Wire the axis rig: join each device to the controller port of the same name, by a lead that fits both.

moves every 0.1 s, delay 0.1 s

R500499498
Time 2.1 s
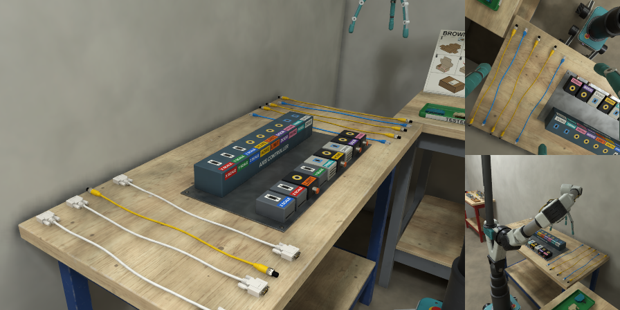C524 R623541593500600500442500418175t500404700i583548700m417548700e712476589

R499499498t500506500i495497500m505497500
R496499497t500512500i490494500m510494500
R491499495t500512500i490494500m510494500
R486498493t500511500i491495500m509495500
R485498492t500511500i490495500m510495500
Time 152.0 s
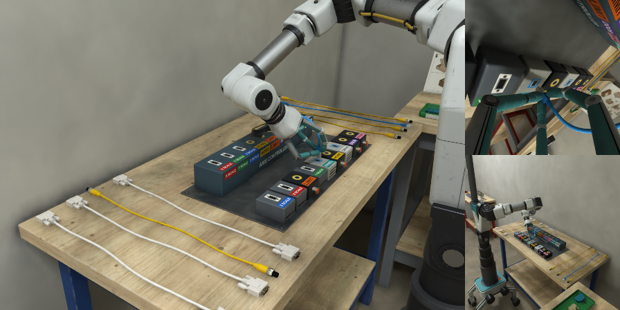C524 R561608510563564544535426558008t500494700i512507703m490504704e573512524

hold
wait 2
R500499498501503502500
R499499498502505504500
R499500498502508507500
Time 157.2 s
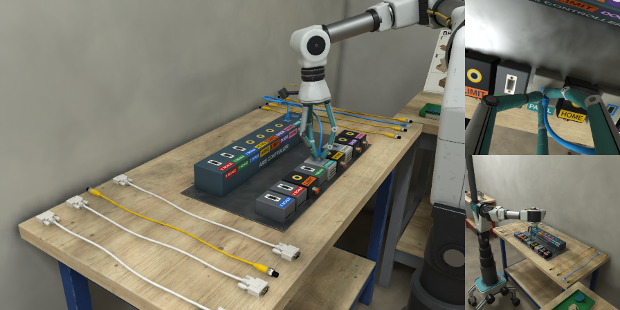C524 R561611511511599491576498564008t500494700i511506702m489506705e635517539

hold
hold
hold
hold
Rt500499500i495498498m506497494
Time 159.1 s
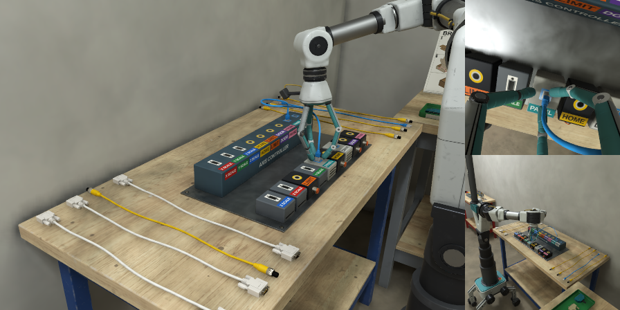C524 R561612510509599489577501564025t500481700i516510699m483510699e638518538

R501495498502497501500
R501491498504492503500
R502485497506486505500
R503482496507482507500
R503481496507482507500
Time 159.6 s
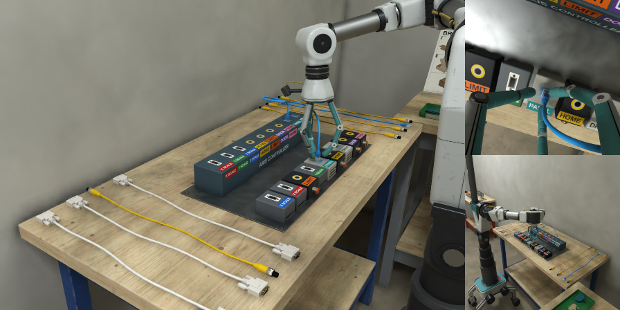C524 R561610510506600493571500571025t500481700i516510699m483510699e640517538

R502484497506484506500
R502489498504489504500
hold
hold
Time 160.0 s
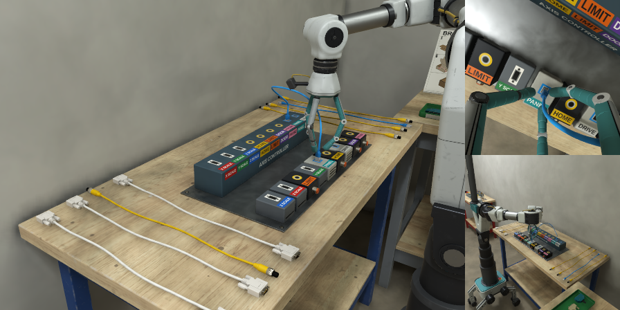C524 R561606510500600500558500581025t500481700i516510699m483510699e644517537

hold
hold
R500499497t500505500i496497500m504498500
R501499497m509495500
Rt500505500i496497500m504498500
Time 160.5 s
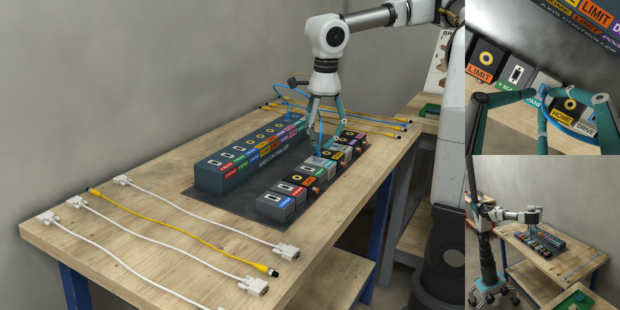C524 R562605510500600500557500582020t500484700i514508699m485508699e644517537

Rt500505500i496498500m504498500
Rt500501500i499500500m501500500
Rt500509497i489494496m512493496
Rt500502500i498499500m501499500
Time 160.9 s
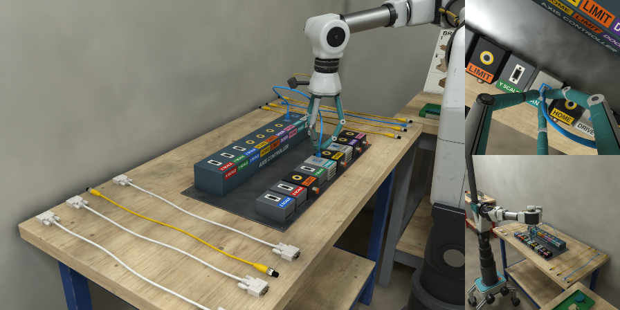C524 R562605510500600500557500582010t500489700i510506699m491506699e645517537

Rt500506498i493496497m506496497
R500500498t500509497i487493495m512494495
R500501499t500498501i500501501m499502501
R499503499t500496502i501502502m499502502
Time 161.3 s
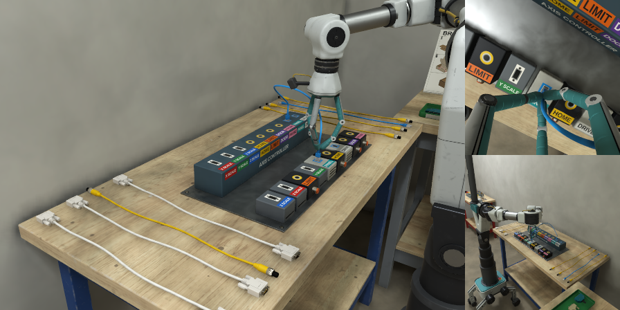C524 R562606510500600500557500582002t500494698i507503698m493503698e645517537

R499505499t500496502m499502502
R500509499i501502501
R500511499t500500499i501501501
R501513499t500501499e502503500
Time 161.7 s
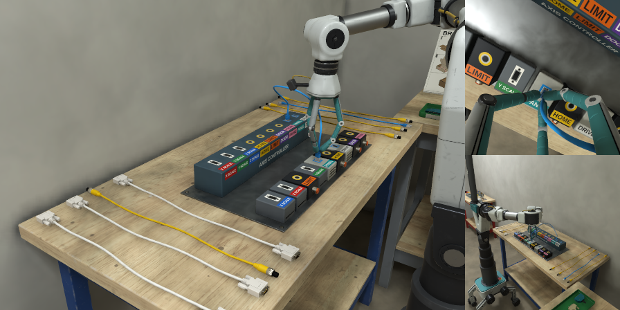C524 R561607510500600500557500582006t500490700i506504699m491505700e644517537

R501515499i503502502e501503500
R501516499m502500499e500503500
R500515499i504502502m502499499
Ri505501504m502499500
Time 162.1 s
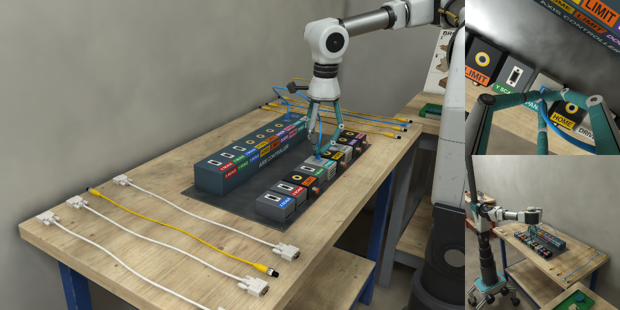C524 R561609510500600501557500582006t500491699i506505697m490506699e643517537

hold
R501513499m503499501
Ri506502506
R501513498i507502506m504498501
Ri508502507
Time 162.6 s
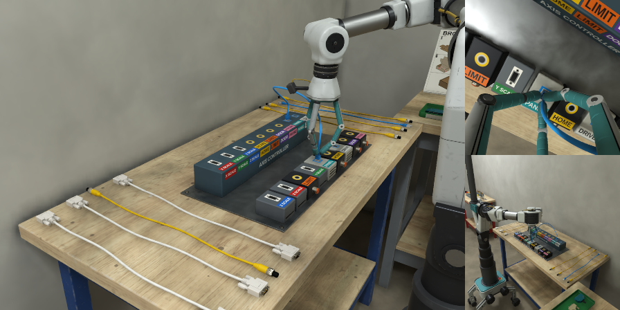C524 R561609510500600501557499582006t500491699i506505697m490506699e643517537

R501513498t500495500i513504507m500501501
R500510499t500489501i519508507m494504501
R500506499t500488501i525511507m490506501
R500504499t500493500i527512507m488507501
R500501500i530512507m494503500
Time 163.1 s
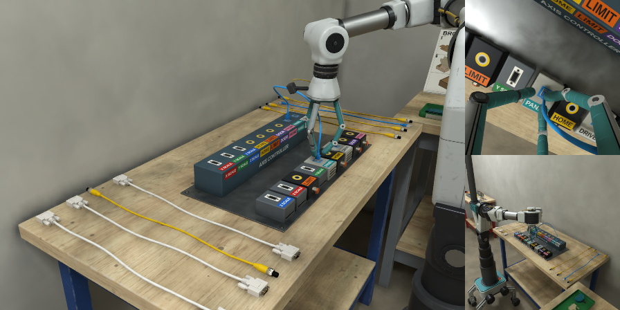C524 R561609510500600501557499582021t500479700i507506697m483510700e643517537

Ri529512506m499500499
Ri496498498
R501495497i486495497
R500493497i486495497
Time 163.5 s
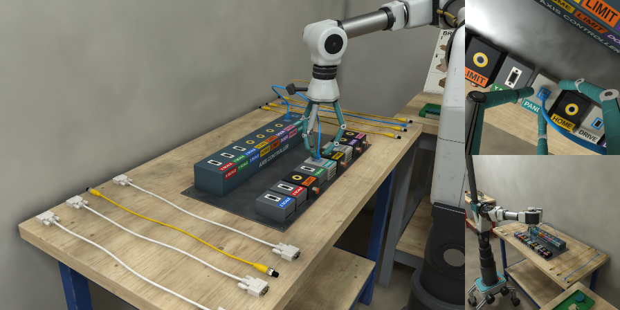C524 R561609511500600500557500582039t500478699i530515702m480511699e643517537

R500489498
R500484498i497499499
R501482498
R501484498
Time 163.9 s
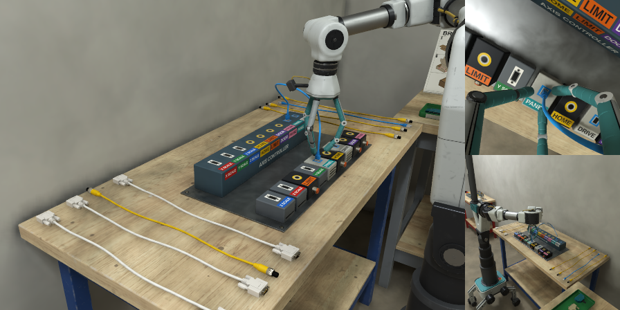C524 R561606510500600500557500582032t500478699i520512700m480511699e644517537

R501489498
hold
hold
hold
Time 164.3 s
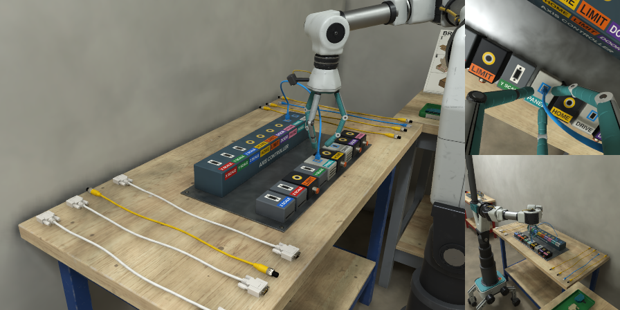C524 R561603510500600500557500582032t500478699i520512700m480511699e645516537

hold
R500498498t500497500i502501500m498501500
R500497498t500491500i507504500m493504500
R500494498t500486500i512506500m489507500
R500490499t500484500i514508500m486508500
R500482499t500485500i514508500m486508500
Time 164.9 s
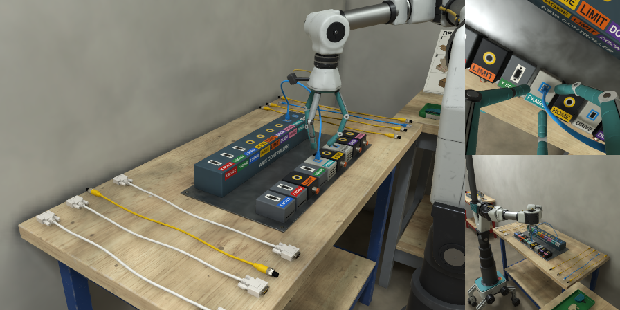C524 R561602510500600500557500582049t500468700i527515700m473515699e645516537

R500473499m491505500
R500466498
R500463498499500500500e507491497
R500461498e507489497
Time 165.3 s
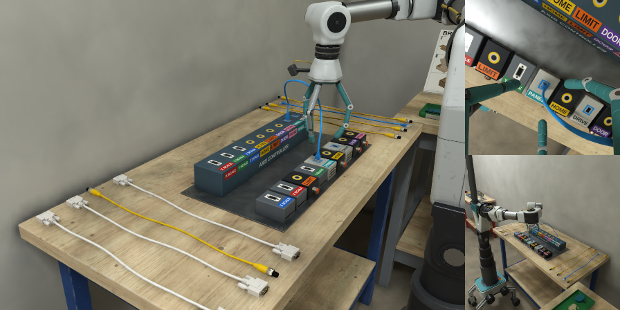C524 R561596510500600500557500582079t500454700i540523700m460523699e646514537

R500461499
R500461499499500501500
R500461499
R500460499
